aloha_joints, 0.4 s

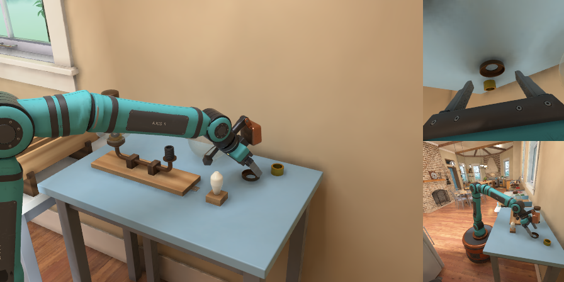R joints -14 8 101 0 34 -1, 833 190 47, 58 15 -80, -24 97 0, 92. Base. Camera 362 -842 698, 28 85 -44, 95 -32 -1
[-0.239, 0.133, 1.766, 0.008, 0.592, -0.012, 0.84, 0.000, 0.000, 0.000]

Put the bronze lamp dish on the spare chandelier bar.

[-0.239, 0.140, 1.769, 0.017, 0.581, -0.020, 0.84, 0.000, 0.000, 0.000]
